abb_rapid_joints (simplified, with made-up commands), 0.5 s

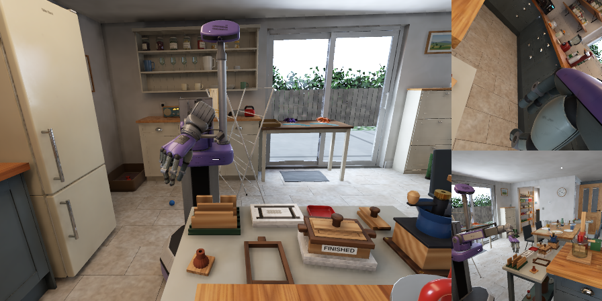R joints -5 104 122 -35 -70 32, 748 -34 198, 6 -26 -96, 87 -46 18, 32, tips 15 24 122, 23 71 123, 6 71 123, -9 31 79, -18 32 70. Torso joints 579. Base. Camera 1366 69 458, -96 8 -28, 9 100 -2
MoveAbsJ [-5.5,104.1,121.7,-34.9,-69.7,32.4], v10, fine, tool0;
g_MoveTo 32.2;
Set_thumb [15.5,24.0,121.9];
Set_index [23.5,71.0,123.0];
Set_middle [5.9,71.4,122.8];
Set_ring [-9.2,31.2,78.5];
Set_little [-18.3,32.3,70.3];
Set_torso [578.7];
Set_base [0.0,0.0,0.0];

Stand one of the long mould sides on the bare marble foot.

MoveAbsJ [-14.0,100.2,141.7,-42.4,-73.6,20.4], v200, fine, tool0;
g_MoveTo 32.3;
Set_thumb [15.3,23.9,121.5];
Set_index [23.5,71.1,123.0];
Set_middle [5.9,71.5,122.8];
Set_ring [-9.3,31.0,78.1];
Set_little [-18.0,32.2,70.4];
Set_base [0.0,-0.1,0.0];
